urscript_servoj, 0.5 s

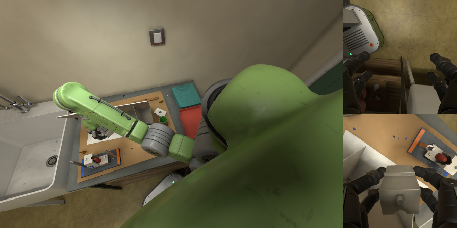R joints -27 -2 79 42 104 165 33, 488 1 214, 1 -2 -100, -14 99 -2, 42, tips 18 -29 146, 18 29 146, -18 29 146, -18 -29 146. L joints 75 -62 81 85 132 132 -58, 144 436 85, 0 0 -100, 42 91 0, 101, tips 18 58 147, 18 -58 147, -18 -58 147, -18 59 147. Torso joints 737. Base. Camera 83 -46 770, 39 -37 -84, -68 -73 0
servoj([-0.4639, -0.0416, 1.3752, 0.7381, 1.8112, 2.8734, 0.5784]) # right
rq_move(171) # right
set_thumb([0.018, -0.029, 0.146]) # right
set_index([0.018, 0.029, 0.146]) # right
set_middle([-0.018, 0.029, 0.146]) # right
set_ring([-0.018, -0.029, 0.146]) # right
servoj([1.3133, -1.0753, 1.4072, 1.4877, 2.3037, 2.2958, -1.0094]) # left
rq_move(52) # left
set_thumb([0.018, 0.058, 0.147]) # left
set_index([0.018, -0.058, 0.147]) # left
set_middle([-0.018, -0.058, 0.147]) # left
set_ring([-0.018, 0.059, 0.147]) # left
set_torso([0.737])
set_base([0.000, 0.000, 0.0000])

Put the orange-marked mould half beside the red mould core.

servoj([-0.4653, -0.0399, 1.3985, 0.7150, 1.8020, 2.8821, 0.5706]) # right
rq_move(200) # right
set_thumb([0.018, -0.006, 0.138]) # right
set_index([0.018, -0.004, 0.134]) # right
set_middle([-0.018, -0.004, 0.134]) # right
set_ring([-0.018, 0.004, 0.134]) # right
servoj([1.3121, -1.0678, 1.3991, 1.5065, 2.2828, 2.3272, -1.0293]) # left
rq_move(51) # left
set_index([0.018, -0.059, 0.147]) # left
set_ring([-0.018, 0.058, 0.147]) # left
set_torso([0.698])
set_base([0.000, 0.000, -0.0001])
